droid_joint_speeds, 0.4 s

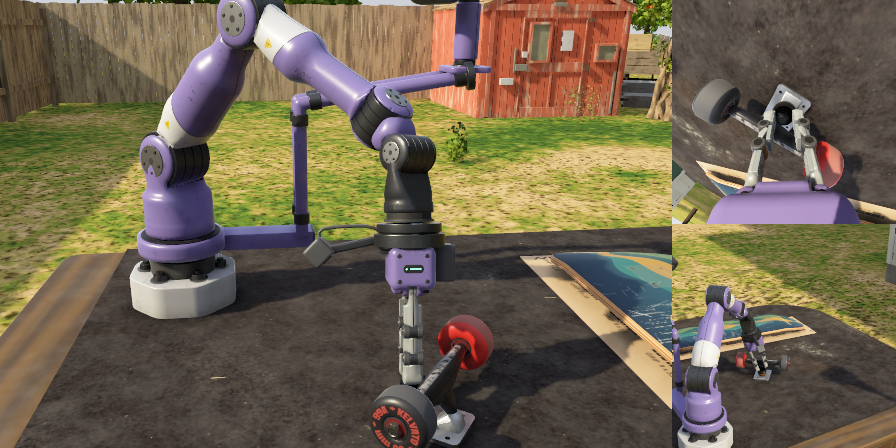R joints -47 35 92 17 42 -48, 317 254 56, 27 -2 -96, -95 13 -27, 20. Camera 833 111 371, -94 12 -30, 13 99 0

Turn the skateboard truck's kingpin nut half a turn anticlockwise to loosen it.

[0.05, 0.06, -0.17, -0.03, 0.24, 0.48, 0.76]
